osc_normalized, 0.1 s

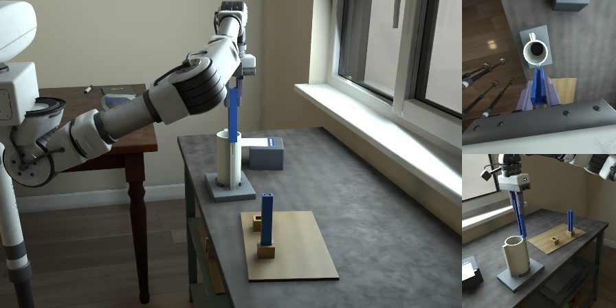R 694 253 277, 0 0 -100, 100 2 0, 22. Base. Camera 447 -991 609, 18 92 -36, 98 -19 0

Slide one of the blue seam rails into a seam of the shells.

[-0.003, -0.001, -0.013, 0.000, 0.000, 0.000, 1.00, 0.000, 0.000, 0.000]
